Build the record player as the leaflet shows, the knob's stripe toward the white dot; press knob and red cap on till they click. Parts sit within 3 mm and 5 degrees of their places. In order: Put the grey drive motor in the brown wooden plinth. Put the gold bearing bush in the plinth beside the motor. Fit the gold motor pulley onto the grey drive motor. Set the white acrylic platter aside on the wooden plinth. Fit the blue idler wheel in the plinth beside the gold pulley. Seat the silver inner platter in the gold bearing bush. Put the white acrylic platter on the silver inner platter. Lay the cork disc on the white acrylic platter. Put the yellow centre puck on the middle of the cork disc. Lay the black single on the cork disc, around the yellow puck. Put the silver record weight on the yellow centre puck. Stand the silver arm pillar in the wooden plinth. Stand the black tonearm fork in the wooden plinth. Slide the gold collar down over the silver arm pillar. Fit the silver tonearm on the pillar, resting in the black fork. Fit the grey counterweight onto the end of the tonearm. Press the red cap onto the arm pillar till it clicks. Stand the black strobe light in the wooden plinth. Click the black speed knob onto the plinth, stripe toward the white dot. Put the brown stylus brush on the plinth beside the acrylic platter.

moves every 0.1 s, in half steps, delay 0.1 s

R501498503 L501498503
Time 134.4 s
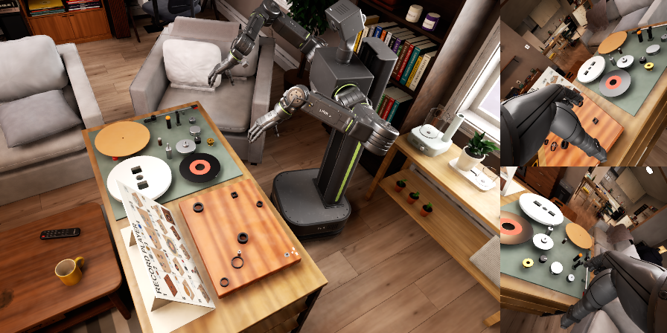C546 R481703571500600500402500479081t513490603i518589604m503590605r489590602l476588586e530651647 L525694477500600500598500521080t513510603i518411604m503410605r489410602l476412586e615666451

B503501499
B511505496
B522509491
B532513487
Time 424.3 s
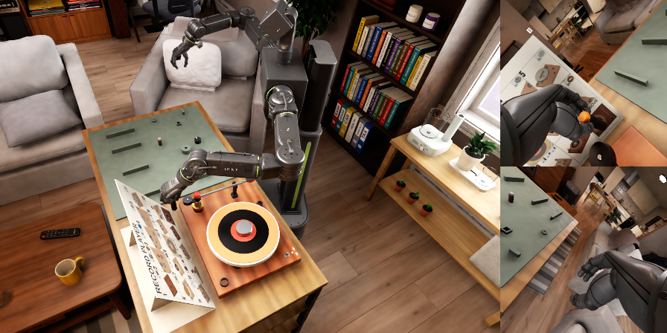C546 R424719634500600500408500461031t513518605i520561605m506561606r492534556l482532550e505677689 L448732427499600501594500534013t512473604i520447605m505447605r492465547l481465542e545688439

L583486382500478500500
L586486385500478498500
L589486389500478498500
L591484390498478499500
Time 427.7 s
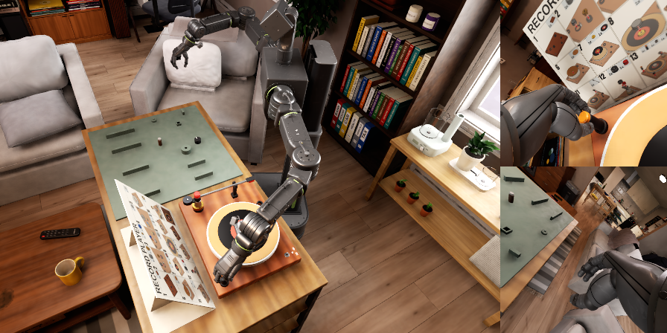C546 R424719633500600500408500461031t513518605i520561605m506561606r492534556l482532550e505677689 L496739365499600499572502569013t512473604i520447605m505448604r492464547l481465542e558690440

Lt501500500i500500501m500501500
Lt500501500i500499500m500499500
Lt500501500i500498500m500498500
L502500501t500502500i500498500m500497500
Lt500503500i500497500m500497500
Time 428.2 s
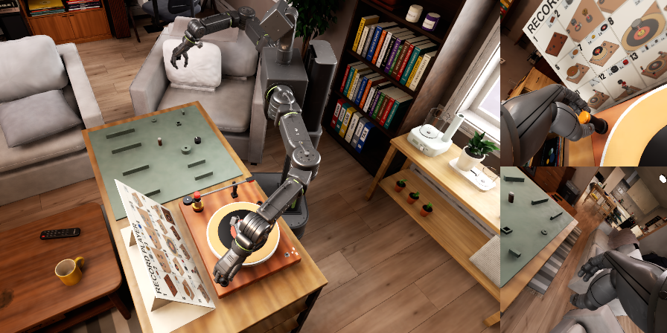C546 R424719633500600500408500461031t513518605i520561605m506561606r492534556l482532550e505677689 L496739365499600499572501569016t512475604i520446605m505446605r492464547l481465542e558690440

Lt500505500i500496500m500495500r500501503l500501503
Li500496500
Lt501503500m500497501r500502506l501501505
Lr500500503
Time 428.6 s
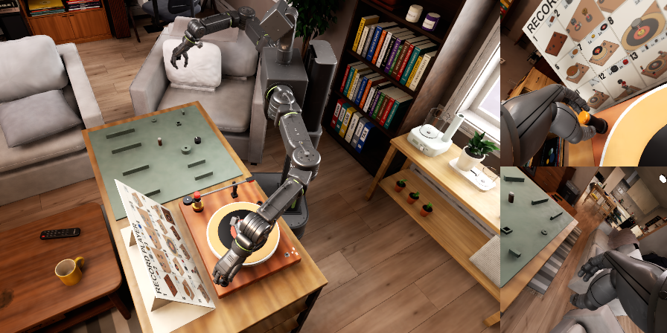C546 R424719633500600500408500461031t513518605i520561605m506561606r492534556l482532550e505677689 L496739365499600499572501569026t512480604i520441605m505441605r492465550l481466545e558690440

L502484501r500500503l500500502
L502460501t500501500r500500502l500500501
L501430512l500500501
L498402527l500500501
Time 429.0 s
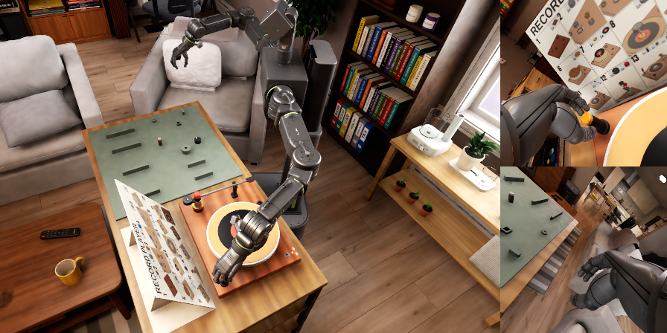C546 R424719633500600500408500461031t513518605i520561605m506561606r492534556l482532550e505677689 L496737365499600499572502569028t513481604i520440605m505440605r492465553l482466548e558690440

L496400544498506500500t500506500i500494500m500495500r500500501l500500501
L497420556498516500500t500507500i500493500m500494500r500501501l501501501
L496450563500528500500
L495476565500540500500
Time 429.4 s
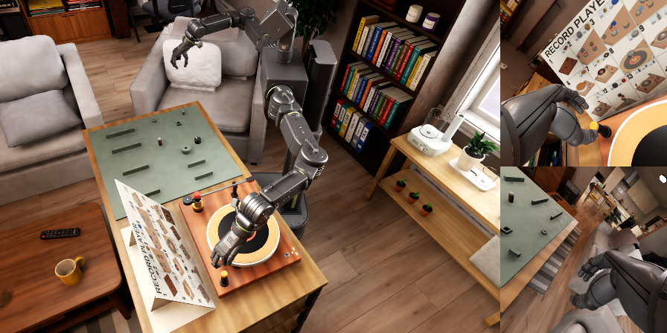C546 R424719634500600500408500461031t513518605i520561605m506561606r492534556l482532550e505677689 L495721371499600498575502566039t513486604i520435605m505435606r492466555l482467550e562688441

L492492570500546500500
L491502582500550500500e531516511
L492508594502552500500
L489512603502552500500
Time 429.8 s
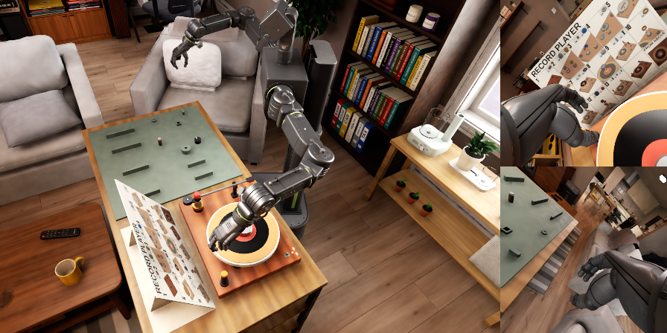C546 R424719633500600500408500461031t513518605i520561605m506561606r492534556l482532550e505677689 L494720383499600498589502546042t513488604i520433605m505434606r492466555l483467550e568689443

L490514605502552500500
L488514606502552500500
L488516608502552500500
L490516607502552500500
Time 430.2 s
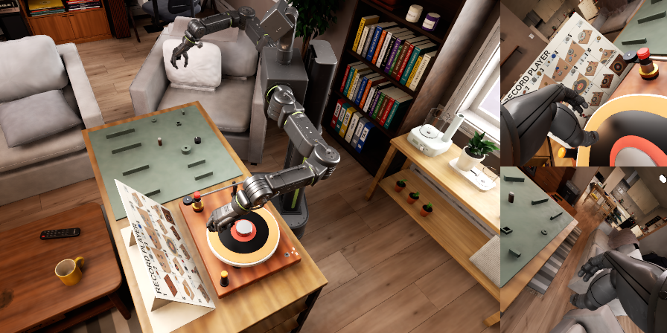C546 R424719633500600500408500461031t513518605i520561605m506561606r492534556l482532550e505677689 L492722399499600498598502519042t513488604i520433605m505434606r492466555l483467550e574692445

L488516608502552500500
L490514607502552500500e507516504
L488514606502552500500
L488514604502552500500
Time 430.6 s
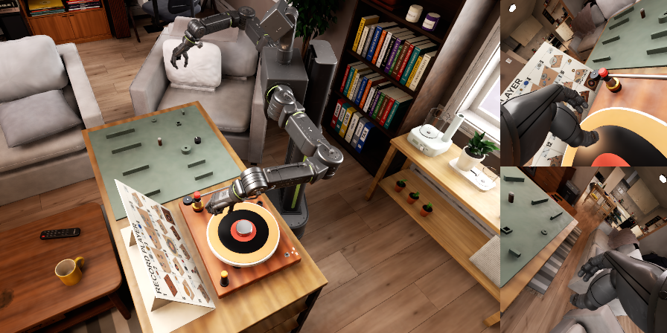C546 R424719634500600500408500461031t513518605i520561605m506561606r492534556l482532550e505677689 L490724414499600498600501494042t513488604i520433605m505434606r492466555l483467550e577693447

L486514604502552500500
L486514604502552500500e495494497
L485516602502552500500e490486494
L485516600502552500500
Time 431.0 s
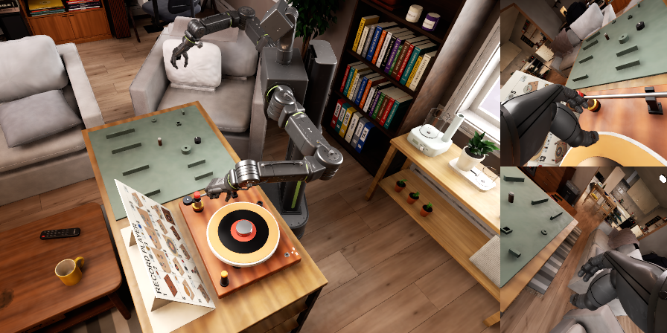C546 R424719634500600500408500461031t513518605i520561605m506561606r492534556l482532550e505677689 L487727432499600498593500463042t513488604i520433605m505434606r492466555l483467550e577694447

L485516600502552500500
L482514599502552500500
L484514596502552500500
L481514595502552500500
